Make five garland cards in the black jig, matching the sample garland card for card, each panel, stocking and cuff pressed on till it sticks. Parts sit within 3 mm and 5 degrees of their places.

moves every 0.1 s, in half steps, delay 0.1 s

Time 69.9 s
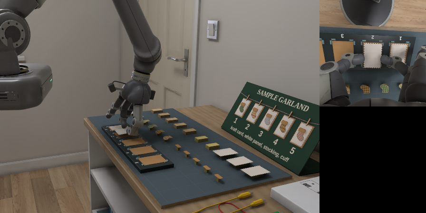C515 R473596527475597496459493591037t500469658i530618663m500529660r470617663e441444530

R504510498
R502510498
R500508500
R500504500
hold
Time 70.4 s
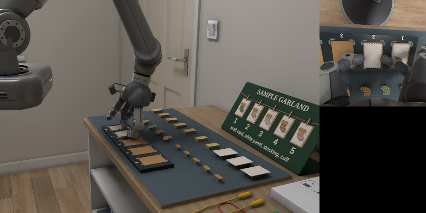C515 R474599526475597496459493591037t500469658i530618663m500529660r470617663e442446531

hold
Rm500499499r500501499
Ri500501499m500499500r500501500
Rt500499500i500501500m500501500r500500501
Rt500497500m500502500
Ri500501499r500499501
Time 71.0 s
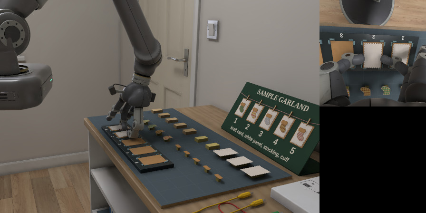C515 R474599526475597496459493591038t500468658i530618663m500529660r470618663e442446530

Rt500498500i500503497m500502500r500504497
Ri500505496
Ri500505496r500505496
Ri500504497r500505496
Rr500505496
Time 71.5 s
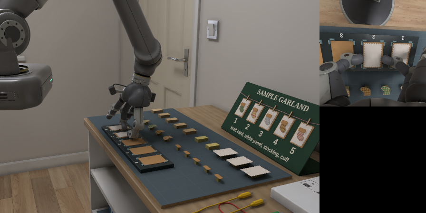C515 R474599526475597496459493591041t500466658i530623658m500531660r470620661e442446530

Ri500501499
hold
hold
R500494500t500501500i500502498r500501499
R498488502500502498500
R493488511505502491500
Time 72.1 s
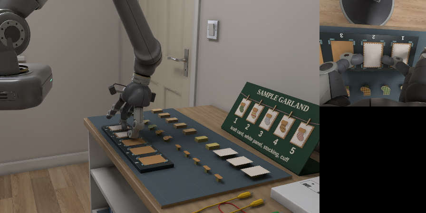C515 R474598526475597496460493591041t500466658i530623659m500531660r470624657e441445530

R486492521509500485500
R481498532510500483500
R481504534510500483500
R490508519
R496510504
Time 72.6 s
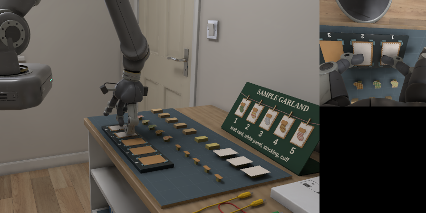C515 R470597533488599504459492591041t500467658i530623659m500531660r470625657e436440527

R500512500e505508508
R500512500
R500508500t500499501
hold
hold
